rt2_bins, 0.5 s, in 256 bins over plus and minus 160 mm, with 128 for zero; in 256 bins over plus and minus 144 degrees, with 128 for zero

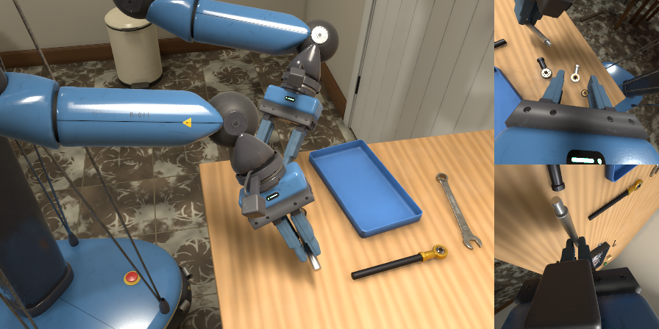R 605 52 68, 61 -9 -79, 68 57 46, 11. L 481 188 78, -1 -75 -66, -100 1 0, 46. Camera 716 -350 627, -34 64 -69, 88 47 0

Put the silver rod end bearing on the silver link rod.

0 162 148 157 153 122 120 255 126 118 120 128 128 126 131
